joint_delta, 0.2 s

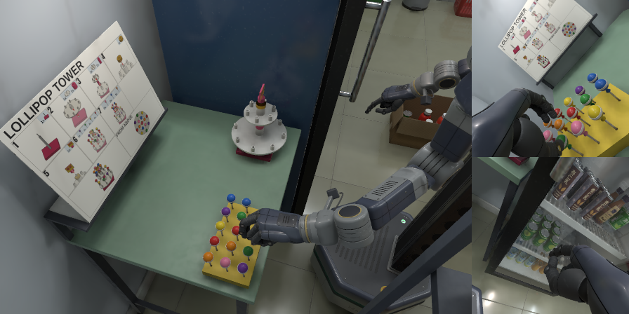R joints -7 -54 0 111 -14 -21 20, 198 -197 811, -1 0 -100, 100 -2 -1, 0, tips 33 78 95, 29 110 122, 6 40 64, -10 37 59, -22 38 55. L joints 23 0 41 93 52 -55 -76, 388 510 925, 38 25 -89, -91 -9 -41, 34, tips 15 -22 125, 24 -71 125, 6 -72 126, -10 -40 66, -21 -39 60. Torso joints 707. Base. Camera 260 831 1652, 31 -55 -78, -88 -47 -1

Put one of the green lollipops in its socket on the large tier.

Rt500500500i499499500m500500500r500500500l500500500 L538521533421612482337500t499500500r500500499l501500500 B500500500
